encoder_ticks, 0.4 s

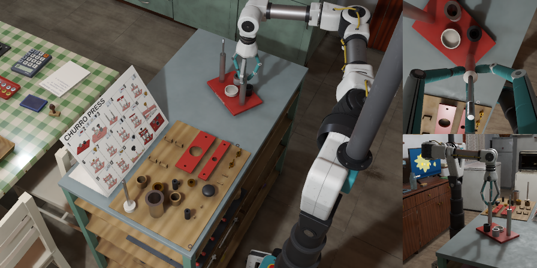R joints 106 75 -111 91 -86 85 32, 485 -447 172, 0 0 -100, -96 28 0, 20, tips 0 -16 199, 16 8 199, -14 8 199. Torso joints 464. Base. Camera -22 767 1461, 31 -54 -78, -87 -50 0
3256,2902,789,3084,1066,3010,2407,20,0,-16,199,16,8,199,-14,8,199,464,0,0,2048

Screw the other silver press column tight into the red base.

3262,2902,782,3088,1065,3008,3085,6,0,-5,196,-1,1,193,1,0,194,465,0,0,2048
